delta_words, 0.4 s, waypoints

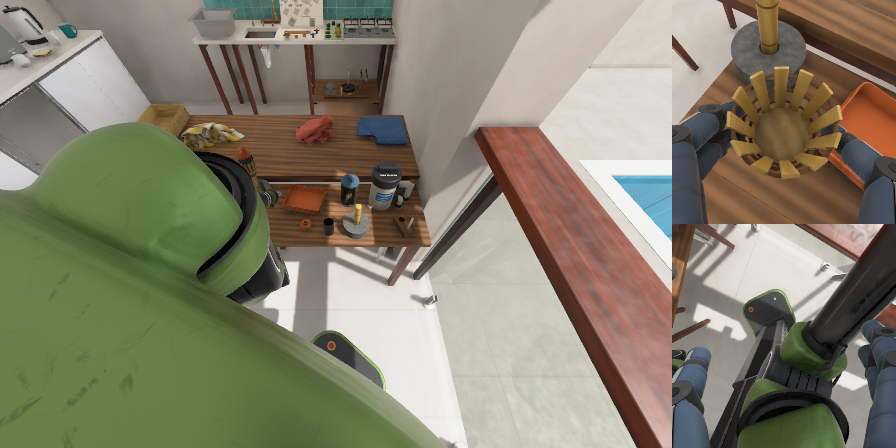R 311 128 -106, 6 100 4, 53 0 -85, 126, tips 0 -75 146, 12 74 147, -12 74 147. L -330 845 698, -30 72 63, 91 0 42, 62, tips 0 40 145, 12 -40 146, -12 -40 147. Base. Head 40 57. Camera 1722, 0 84 54, 100 0 0

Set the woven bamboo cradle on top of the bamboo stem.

R right 0 tipaway 0 L right 134 up 89 near 35 cw 21 close 15t500490499i500509499m500508499 B500500500
